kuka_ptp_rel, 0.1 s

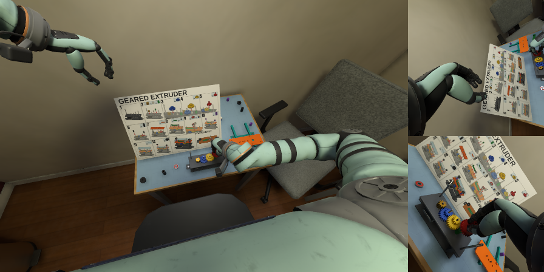R joints 36 54 -73 132 27 -87 102, 351 -134 115, 11 -1 -99, 96 27 10, 2, tips 13 30 104, 20 44 106, 5 45 105. L joints 90 77 -65 113 120 -70 30, 464 160 437, 1 0 -100, -66 75 -1, 20, tips 13 -23 105, 20 -56 105, 5 -56 105. Torso joints 304. Base. Head -13 54. Camera 96 -16 678, 51 -13 -85, -22 -98 2

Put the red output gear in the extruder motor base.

R: PTP_REL {A1 -0.04, A2 0.05, A3 -0.03, A4 -0.09, A5 -0.14, A6 0.18, A7 -0.04}
R: GRIP(0.0)
L: GRIP(20.8)
